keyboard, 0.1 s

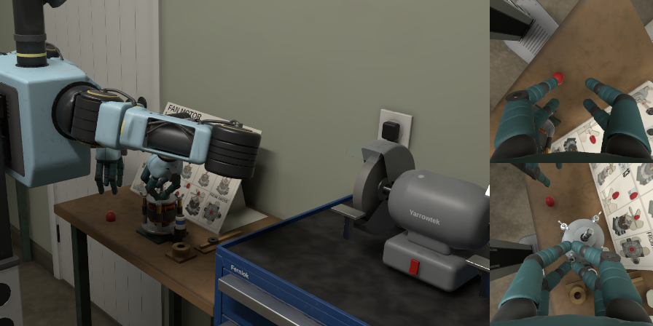R -200 563 1426, -25 87 43, 87 0 50, 0, tips 19 -6 130, 19 7 130, -19 8 132, -19 -7 132. L -353 614 1578, 0 100 0, 3 0 100, 38, tips 19 27 131, 19 -27 132, -19 -27 132, -19 27 131. Base. Camera 705, 1 32 95, 100 -3 0

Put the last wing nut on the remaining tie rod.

R> f3 L> x1
